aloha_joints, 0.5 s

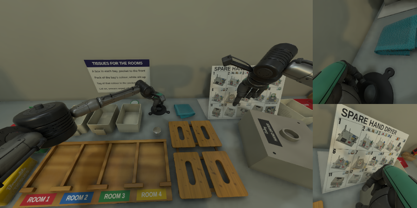R joints 82 76 -64 121 55 -98 82, 479 -359 194, 0 1 -100, 71 -71 -1, 15, tips 15 26 124, 15 67 126, 6 44 74, -10 40 66, -21 39 60. L joints 81 15 -85 64 68 -47 11, 632 -35 20, 0 0 -100, -76 65 0, 28, tips 15 -16 124, 14 -74 125, 7 -43 70, -10 -40 62, -21 -40 56. Torso joints 240. Base. Camera 145 -3 479, 75 -3 -66, -3 -100 0
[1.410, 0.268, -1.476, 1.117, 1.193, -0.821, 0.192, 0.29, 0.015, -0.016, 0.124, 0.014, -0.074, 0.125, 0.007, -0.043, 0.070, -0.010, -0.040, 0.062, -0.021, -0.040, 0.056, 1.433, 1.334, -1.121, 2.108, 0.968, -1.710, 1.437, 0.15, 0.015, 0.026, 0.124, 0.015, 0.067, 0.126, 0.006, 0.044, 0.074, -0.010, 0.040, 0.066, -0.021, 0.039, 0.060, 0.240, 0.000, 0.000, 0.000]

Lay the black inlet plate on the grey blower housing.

[1.429, 0.288, -1.472, 1.178, 1.176, -0.853, 0.237, 0.13, 0.017, -0.046, 0.117, 0.018, -0.046, 0.117, 0.007, -0.043, 0.065, -0.010, -0.041, 0.057, -0.021, -0.040, 0.052, 1.433, 1.335, -1.120, 2.110, 0.968, -1.710, 1.437, 0.15, 0.015, 0.026, 0.124, 0.015, 0.067, 0.126, 0.006, 0.044, 0.073, -0.010, 0.040, 0.066, -0.021, 0.039, 0.060, 0.240, 0.000, 0.000, 0.000]
